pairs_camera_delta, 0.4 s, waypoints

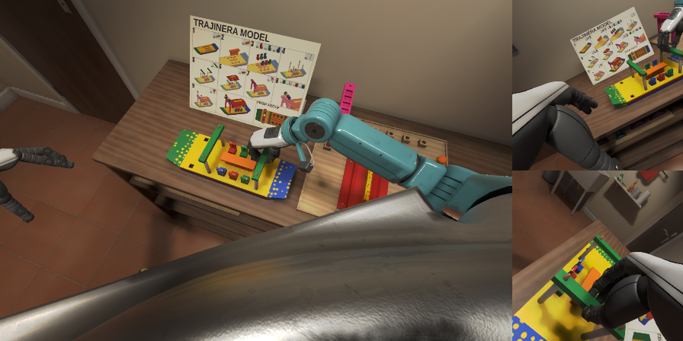R 19 -35 637, -3 44 90, -95 -30 11, 13, tips 15 33 125, 21 61 125, 4 61 126. L -415 36 451, 29 50 82, -27 86 -43, 96, tips 15 12 123, 21 -106 124, 4 -106 125. Base. Head -17 63. Camera 681, 0 -45 -89

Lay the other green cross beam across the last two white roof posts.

R: position x=+0 y=+1 z=+1 grip=+2 thumb thumb_x=+0 thumb_y=-2 thumb_z=+0 index index_x=+0 index_y=+1 index_z=+0 middle middle_x=+0 middle_y=+1 middle_z=+0 | L: rotation rx=+0.0 ry=+0.0 rz=-0.1 | base forward=+0 left=+0 turn_left=+0.0 | head pan=+0.1 tilt=-0.2
